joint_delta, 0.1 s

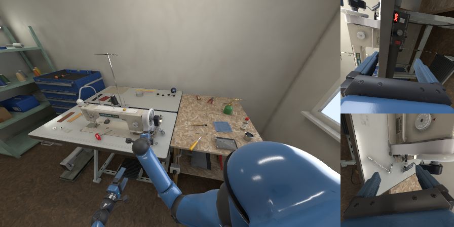R joints -13 17 117 -32 -92 120, 613 -218 879, 66 -40 -64, 55 -33 77, 93. L joints -13 1 82 88 -31 -2, 584 -14 700, 72 -68 -12, -9 9 -99, 94. Torso joints 502. Camera 103 -49 1446, 68 -46 -57, -56 -83 0

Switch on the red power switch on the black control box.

done
